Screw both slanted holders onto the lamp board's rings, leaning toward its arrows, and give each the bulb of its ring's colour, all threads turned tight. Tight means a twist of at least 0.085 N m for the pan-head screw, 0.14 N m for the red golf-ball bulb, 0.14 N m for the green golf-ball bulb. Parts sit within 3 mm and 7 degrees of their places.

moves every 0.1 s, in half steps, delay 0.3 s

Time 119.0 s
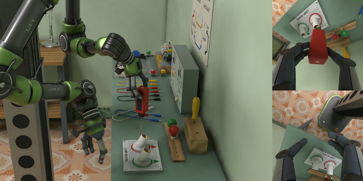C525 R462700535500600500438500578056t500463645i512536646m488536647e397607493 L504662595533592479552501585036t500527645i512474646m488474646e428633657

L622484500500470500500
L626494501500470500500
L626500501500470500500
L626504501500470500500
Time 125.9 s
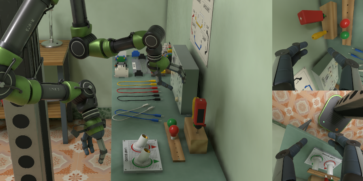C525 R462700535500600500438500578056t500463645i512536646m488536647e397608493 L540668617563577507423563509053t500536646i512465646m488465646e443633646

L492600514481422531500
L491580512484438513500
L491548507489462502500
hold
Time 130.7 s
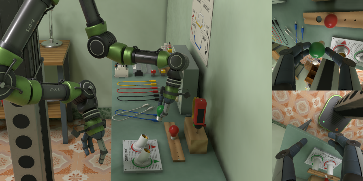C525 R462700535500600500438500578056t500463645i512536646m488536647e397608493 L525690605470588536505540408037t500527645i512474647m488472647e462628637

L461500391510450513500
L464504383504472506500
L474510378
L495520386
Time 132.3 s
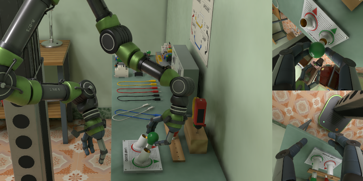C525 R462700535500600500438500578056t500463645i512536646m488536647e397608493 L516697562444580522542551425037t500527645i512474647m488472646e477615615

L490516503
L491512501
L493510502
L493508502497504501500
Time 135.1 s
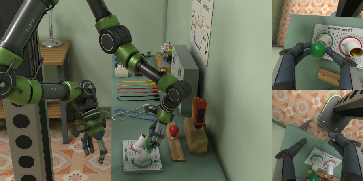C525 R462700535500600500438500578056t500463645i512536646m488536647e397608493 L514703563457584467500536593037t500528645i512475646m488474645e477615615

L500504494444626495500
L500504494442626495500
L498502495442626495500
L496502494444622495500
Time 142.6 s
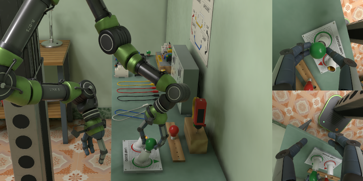C525 R462700535500600500438500578056t500463645i512536646m488536647e397608493 L513704562484596479419499559036t500528645i512475646m488475646e476616615

L503500503444626495500
L502500501444626495500
L502500501444626495500
L503500499446626496500
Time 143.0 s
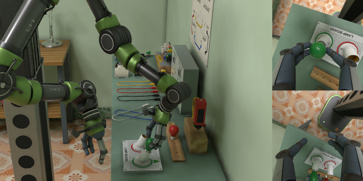C525 R462700535500600500438500578056t500463645i512536646m488536647e397608493 L513704563463587467481528594036t500529645i512475646m488475646e476615615

L503500499446626496500
L501500498444626495500
L501500498444626495500
L499500497443626497500
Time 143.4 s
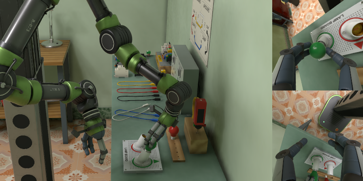C525 R462700535500600500438500578056t500463645i512536646m488536647e397608493 L513704563442578476547556568036t500529645i512475646m488475646e477615614

L499498497446622496500
L499498497450608496500
L498498499458588497500
L498498499473556498500
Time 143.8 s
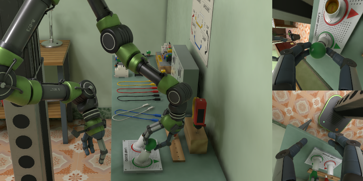C525 R462700535500600500438500578056t500463645i512536646m488536647e397608493 L513704563433574500574567497036t500529645i512475646m488475646e478614613

hold
hold
hold
hold
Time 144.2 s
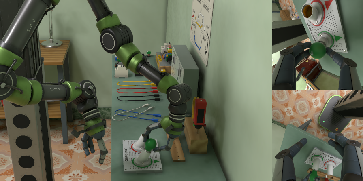C525 R462700535500600500438500578056t500463645i512536646m488536647e397608493 L514704562436576512565562456036t500528645i512475646m488475646e477614613

Lt500493499i500505499m500505499
L499496502503494499500t500501500i500501500m500501500
L499496502513474501500t500501500i500499500m500499500
L499498504523448500500t500502500i500497500m500497500
L499498504536418501500t500503500i500496500m500496500
L498498506547394501500
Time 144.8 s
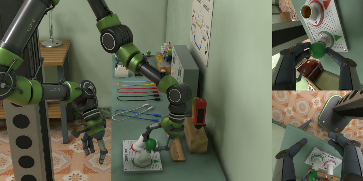C525 R462700535500600500438500578056t500463645i512536646m488536647e397608493 L514704562436576512566562457039t500530645i512475647m488474646e477614614

L497498507553380501500
L497500507557376503500t500500499i500497500m500498500
L496498505557374503500t500499500
L497498503557374503500t500500501
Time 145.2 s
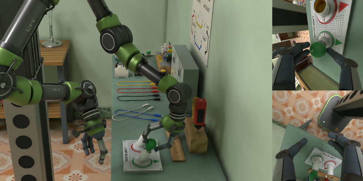C525 R462700535500600500438500578056t500463645i512536646m488536647e397608493 L513704562433574495574567508045t500533645i512471647m488470646e477615614

L497498503557376503500t500500501m500499500
L497498503557376503500
L495498502557376503500
L495496502555374502500
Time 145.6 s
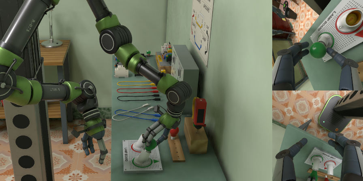C525 R462700535500600500438500578056t500463645i512536646m488536647e397608493 L513704563445579473539553576047t500533646i512469647m488469646e476615615

L495498502555374502500
L496498500557376503500
L496498500556376505500
L496496500556376505500
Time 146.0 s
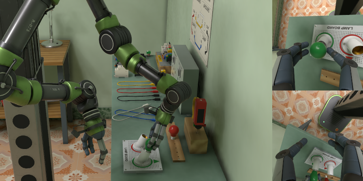C525 R462700535500600500438500578056t500463645i512536646m488536647e397608493 L513704562467589468470523593047t500533646i512469647m488468646e475616615

L497498501555374502500
L498498499557374503500
L498498499557374503500
L498498499554374504500
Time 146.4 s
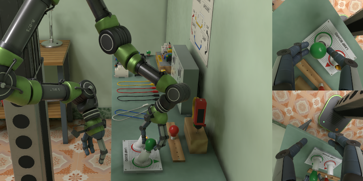C525 R462700535500600500438500578056t500463645i512536646m488536647e397608493 L513704562486597482413496550047t500533646i512469647m488468646e476616614

L498498499554374504500
L500500500555374502500
L500498500555374502500
L500500500555374502500
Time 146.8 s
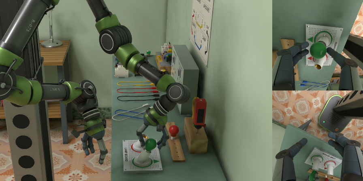C525 R462700535500600500438500578056t500463645i512536646m488536647e397608493 L513704562489599507404491474047t500533646i512468647m488468646e476615614

L499500502555374502500
L499500502553378501500
L499500502547392501500
L500500500538412502500
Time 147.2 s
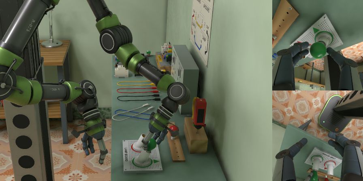C525 R462700535500600500438500578056t500463645i512536646m488536647e397608493 L514704562474593526449510414047t500533646i512468647m488468646e477614613

L500500500523444500500
L499498502
L499498502503492499500
hold
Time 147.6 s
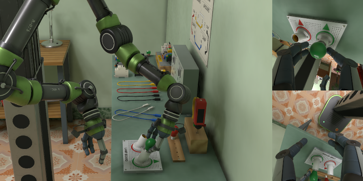C525 R462700535500600500438500578056t500463645i512536646m488536647e397608493 L514704562454584529507535407047t500533646i512468647m488468646e478614613

hold
Lt500495500i500504500m500504500
L495500502500502500500t500494500i500505500m500505500
Lt500494500i500505500
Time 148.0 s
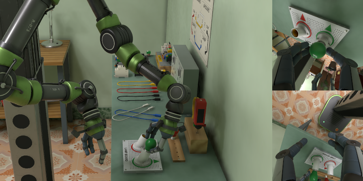C525 R462700535500600500438500578056t500463645i512536646m488536647e397608493 L514704562453584528514538408047t500533646i512468647m488468646e477614613

L495500502497506501500t500500499i500505500m500505500
L497500503489526500500i500505500m500505500
L495498502479548498500t500495499i500502500m500501500
L495498502465578497500t500487497i500506498m500505498
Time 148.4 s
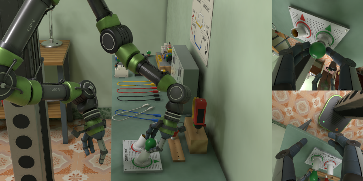C525 R462700535500600500438500578056t500463645i512536646m488536647e397608493 L514704562453584528512538408039t500530646i512473647m488473646e477614613

L495498502454600497500t500480494i500511496m500510497
L495498502449614499500t500479493i500513495m500512496
L495496502447620499500t500480494i500513496m500512497
L496496505447620499500
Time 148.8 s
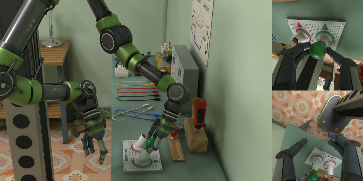C525 R462700535500600500438500578056t500463645i512536646m488536647e397608493 L513704562466589529475521406037t500528645i512475646m488475646e477615614

L496496505445620498500
L498496506447620499500
L498498506447620499500
L498498506447620499500
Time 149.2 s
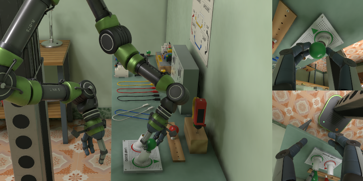C525 R462700535500600500438500578056t500463645i512536646m488536647e397608493 L513704562484597517418496444036t500528645i512475646m488475646e476615614

L500498506447620499500
L500498504447620499500
L500498504448622497500
L502498505448622497500
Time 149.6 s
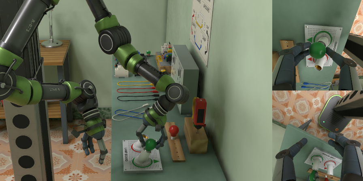C525 R462700535500600500438500578056t500463645i512536646m488536647e397608493 L513705562489599493402491515036t500527645i512475646m488475646e476616615

L503498503448622497500
L503498503448620497500
L502498501448620497500
L502498501448620497500
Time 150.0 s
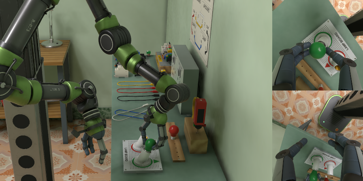C525 R462700535500600500438500578056t500463645i512536646m488536647e397608493 L513705563478593472437508577036t500527645i512475646m488475646e476616615

L502498501446622496500
L503498499446622496500
L501498498446622494500
L501498498446620494500
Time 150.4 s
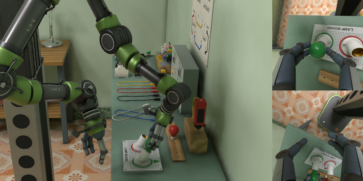C525 R462700535500600500438500578056t500463645i512536646m488536647e397608493 L513705563456584468502537593036t500528645i512475646m488475646e477615614

L501498498446620494500
L499498497446620496500
L499498497446618496500
L499496497452606496500
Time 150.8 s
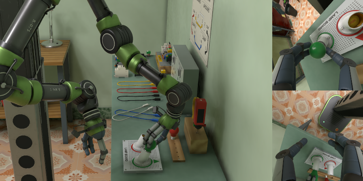C525 R462700535500600500438500578056t500463645i512536646m488536647e397607492 L513705563438576481558561553036t500528645i512475646m488475646e477614614

L500496496458588497500
L500496494465570497500i500510497m500513496
L499494491471556497500
L500494489475544497500
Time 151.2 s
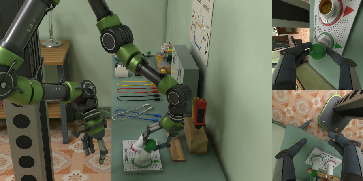C525 R462700535500600500438500578056t500463645i512536646m488536647e397607492 L513705564433574503573567490034t500528645i512478646m488475646e477614613

L498492489481534499500t500482495i500505499m500514496
L497492486487522499500t500481494i500507498m500513496
hold
hold
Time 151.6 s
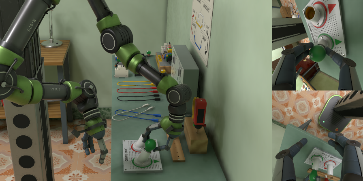C525 R462700535500600500438500578056t500463645i512536646m488536647e397607493 L513706564436576512567563461033t500527645i512481645m488474646e477614614

hold
L497492490496500500500t500486496i500506498m500510497
Lt500495499i500502499m500503499
Lt500501500i500499500m500499500
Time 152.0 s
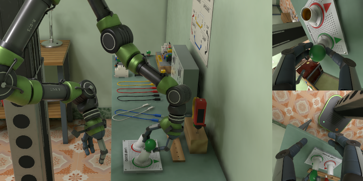C525 R462700535500600500438500578056t500463645i512536646m488536647e397607492 L513706564436576514565562457033t500527645i512480645m488474646e477614613

Lt500502500i500498500m500498500
Lt500503500i500497500m500497500
Lt500503500i500497500m500496500
Lt500505500i500491500m500495500
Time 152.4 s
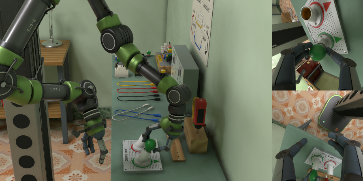C525 R462700535500600500438500578056t500463645i512536646m488536647e397607492 L513705563436576513565562456038t500530645i512477646m488473646e477614613

Li500490500
Lt500502500
Li500498500
Li500500501m500499500
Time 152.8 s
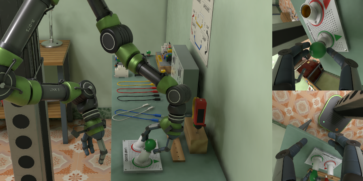C525 R462700535500600500438500578056t500463645i512536646m488536647e397608493 L513705562436576513565562456049t500535645i512469646m488468646e478614613

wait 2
L509472504t500501500i500499500m500498500
L520450503499494502500
L523450507498460506500
L515468510499420513500
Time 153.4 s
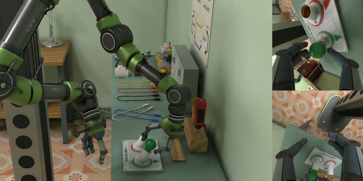C525 R462700535500600500438500578056t500463645i512536646m488536647e397608493 L513705562436576513565562456052t500535645i512466647m488467646e477614613

L511484515499390519500
L509488516498378523500
L510492519497376525500
L510494519498376527500
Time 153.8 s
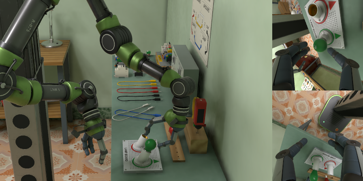C525 R462700535500600500438500578056t500463645i512536646m488536647e397608493 L517697563432573493572565476053t500536645i512465647m488465646e475619621

L512496518499376532500
L512498518500376534500
L516498519501376537500
L518500520502378539500
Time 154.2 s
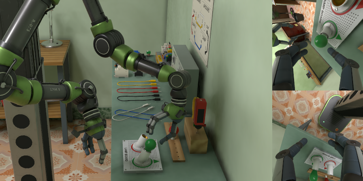C525 R462700535500600500438500578056t500463645i512536646m488536647e397608493 L519696565446563444560575527053t500536645i512465647m488465646e464627633

L522500521502378539500
L522502521503380542500
L523504519505380543500
L521504517506380545500
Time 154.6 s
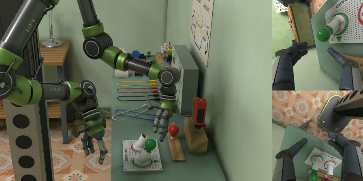C525 R462700535500600500438500578056t500463645i512536646m488536647e397607493 L523696567487556418510583555053t500536645i512465647m488465646e452631641

L520504516508380546500
L522502515509380544500
L522502515511380545500
L525502514512380546500
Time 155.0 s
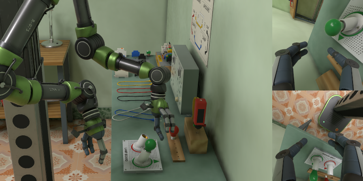C525 R462700535500600500438500578056t500463645i512536646m488536647e397608493 L528696570530561427451576543053t500536645i512465647m488465646e445632643

L527502515515380549500
L527502513520382548500
L527502513522388549500
L526500510524396548500
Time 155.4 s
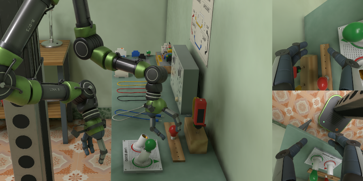C525 R462700535500600500438500578056t500463645i512536646m488536647e397608493 L533697573553577463417555497053t500536645i512465647m488465646e448631640

L522498509525412542500
L517498506523430535500
L507498505515458523500
L500498504508480512500
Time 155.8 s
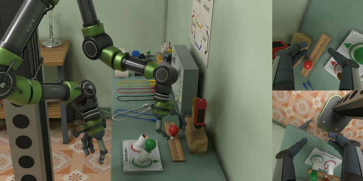C525 R462700535500600500438500578056t500463645i512536646m488536647e397608493 L538698576537592506423535447054t500536645i512465647m488465646e463626629

hold
hold
hold
hold
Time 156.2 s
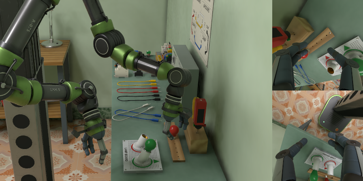C525 R462700535500600500438500578056t500463645i512536646m488536647e397608493 L539698577521595523434531432054t500536645i512465647m488465646e469622625

hold
L502500501
hold
hold
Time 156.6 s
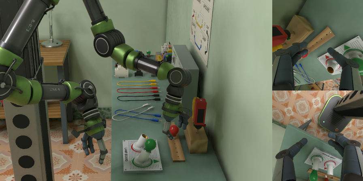C525 R462700535500600500438500578056t500463645i512536646m488536647e397608493 L539698577521595523434531432054t500536645i512465647m488465646e470622625

hold
B500501500
B500509500
B501524499
L498498506498500499500 B501540498
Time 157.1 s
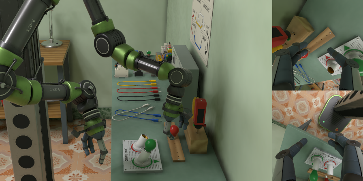C525 R462700535500600500438500578056t500463645i512536646m488536647e397608493 L539698577521595523434531432054t500536645i512465647m488465646e470622625

B501550497
B501553497
L497498507 B502548498
B501536498
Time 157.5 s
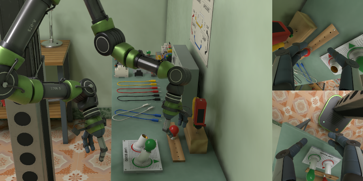C525 R461700545500600501438499579056t500463645i512536646m488536647e397608507 L539699587522595523433531433054t500536645i512465647m488465646e469623639

B500519499
hold
hold
hold
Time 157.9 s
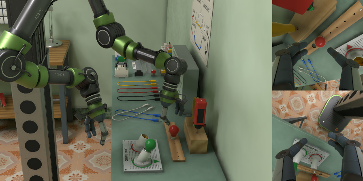C525 R460699567500600499439501579056t500463645i512536646m488536647e394607524 L538698608522595521433530432054t500536645i512465647m488465646e469622655

hold
hold
hold
hold
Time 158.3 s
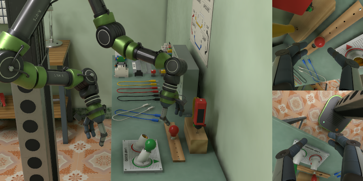C525 R460700563500600501439499579056t500463645i512536646m488536647e394607523 L538698604522595523433531433054t500536645i512465647m488465646e469622654

hold
hold
hold
hold
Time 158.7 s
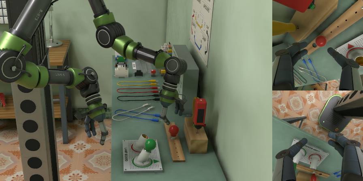C525 R460700566500600500438500579056t500463645i512536646m488536647e394608523 L538698607522595522433531433054t500536645i512465647m488465646e469622655

hold
L498520506t500499500i500501500m500501500
L500542506t500496500i500504500m500503500
L502562505t500499500i500501500m500500501
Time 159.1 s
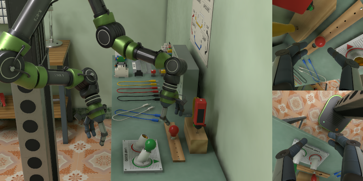C525 R460700564500600500439500579056t500463645i512536646m488536647e394608523 L538698605522595522433531433054t500536645i512465647m488465646e469622654

L504566506i500501500m500501500
L505560508
L505548510
L503526508
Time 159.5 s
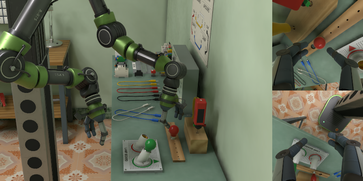C525 R460700565500600500439500579056t500463645i512536646m488536647e394608523 L538706606522595522433531433050t500534645i512467647m488466647e472621653

hold
L499500502
hold
hold
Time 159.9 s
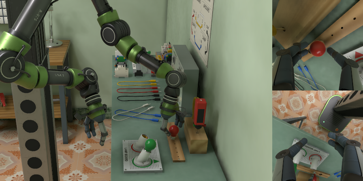C525 R460700565500600500439500579056t500463645i512536646m488536647e395608523 L539714607522595522433531433050t500534645i512467647m488467646e475619651

hold
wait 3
L497498503
hold
hold
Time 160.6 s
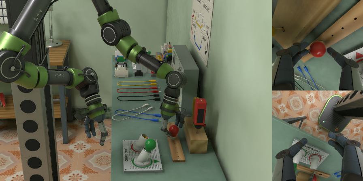C525 R460700565500600500439500579056t500463645i512536646m488536647e394608523 L540714607522595522433531433050t500534645i512467647m488467646e475619651

hold
Lt500496500i500504500m500504500
Lt500495500i500505500m500505500
Lt500495500i500505500m500505500
Lt500495500i500505500m500505500
Lt500495500i500505500m500505500
